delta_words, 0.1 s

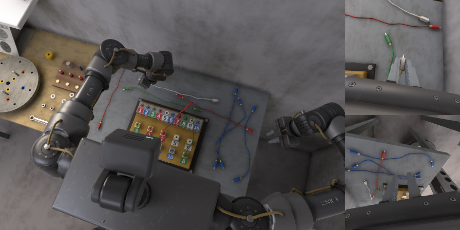R 370 1042 224, -31 95 -3, 11 0 -99, 21. L -204 1156 555, -47 85 24, 44 -1 90, 13. Base. Camera 1238, -4 95 30, 100 4 0

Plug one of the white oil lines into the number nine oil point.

R right 0 L left 10 up 29 near 33 tipnear 5 ccw 2 tipright 9 close 13 B500500500
